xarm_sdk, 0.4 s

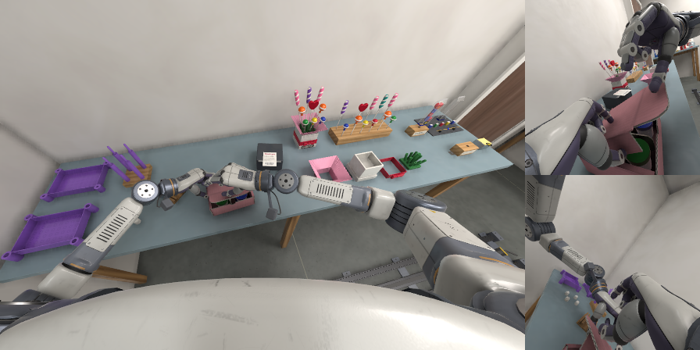R 412 147 192, 9 73 -68, 8 67 74, 33, tips 15 14 124, 15 79 126, 6 44 74, -10 40 66, -21 40 59. L 479 188 93, 11 -54 -83, -74 51 -43, 33, tips 15 -14 125, 15 -80 125, 7 -44 75, -10 -40 66, -22 -39 59. Base. Head 0 54. Camera 122 0 667, 59 0 -81, 0 -100 0
right.set_servo_cartesian([411.8, 146.6, 192.3, 132.6, 0.0, 173.3])
right.set_gripper_position(290)
right.move_thumb(14.9, 13.6, 124.4)
right.move_index(15.3, 79.0, 125.6)
right.move_middle(6.3, 43.7, 74.5)
right.move_ring(-9.7, 40.4, 65.8)
right.move_little(-21.4, 39.6, 59.1)
left.set_servo_cartesian([478.7, 187.6, 93.1, -152.5, -20.4, -134.7])
left.set_gripper_position(292)
left.move_thumb(15.1, -13.9, 124.5)
left.move_index(14.8, -80.0, 125.4)
left.move_middle(6.5, -43.6, 74.5)
left.move_ring(-9.6, -39.8, 66.2)
left.move_little(-21.6, -38.9, 59.4)
base.move(0.0, 0.0, 0.0)
head.move(0.1, 54.1)

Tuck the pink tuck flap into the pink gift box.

right.set_servo_cartesian([405.7, 143.6, 171.7, 132.6, 0.0, 173.3])
right.set_gripper_position(289)
right.move_thumb(14.7, 13.8, 124.4)
right.move_index(15.3, 79.1, 125.6)
right.move_middle(6.3, 43.9, 74.4)
right.move_ring(-9.8, 40.3, 65.4)
right.move_little(-21.2, 39.6, 59.1)
left.set_servo_cartesian([478.6, 187.6, 90.0, -153.0, -20.5, -134.4])
left.set_gripper_position(160)
left.move_thumb(16.0, -18.7, 124.4)
left.move_index(15.8, -72.0, 125.4)
left.move_middle(6.5, -43.6, 74.6)
left.move_ring(-9.7, -40.3, 65.9)
left.move_little(-21.2, -39.0, 59.1)
head.move(0.2, 54.0)
